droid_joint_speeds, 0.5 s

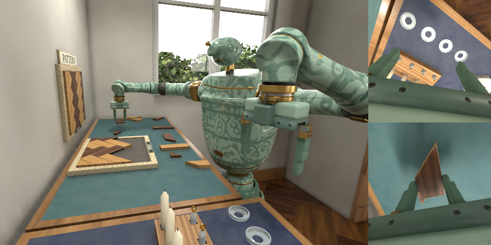R joints 87 85 -71 76 -129 111 55, 443 -627 82, 1 -1 -100, -98 18 -1, 48. L joints 120 73 -86 94 152 -142 78, 482 456 214, -1 0 -100, 0 100 0, 110. Torso joints 212. Base. Camera 864 679 378, -57 -79 -23, -82 58 3

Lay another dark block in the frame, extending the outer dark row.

[-0.04, -0.30, 0.11, 0.56, -0.16, 0.15, 1.79, 0.65, 0.00, 0.00, 0.00, 0.00, 0.00, 0.00, 0.00, 0.00, 0.001, 0.000, 0.000, 0.000]
